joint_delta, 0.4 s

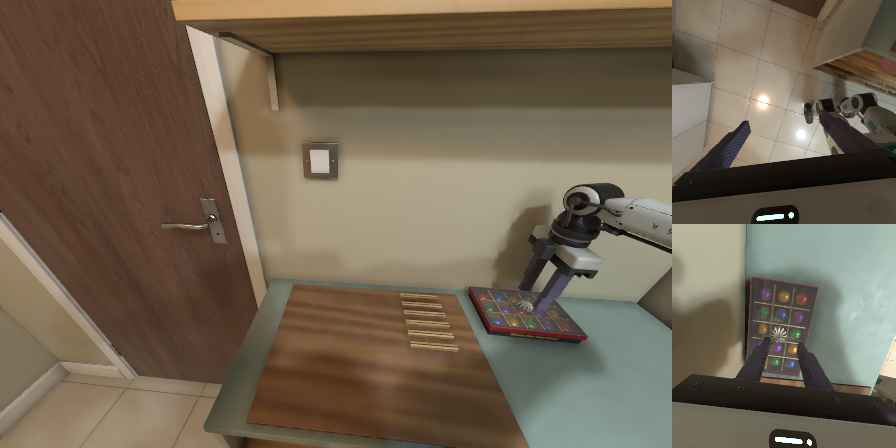R joints 80 92 -82 81 -90 89 -73, 347 -632 98, 0 0 -100, -88 47 0, 50. L joints 126 98 -102 131 -77 111 -143, 271 400 196, 0 0 -100, 0 -100 0, 128. Torso joints 336. Base. Head -21 30. Camera 155 -33 530, 81 -31 -50, -36 -93 0

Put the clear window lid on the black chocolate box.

R522607556715527576611500 B500500500 E500500
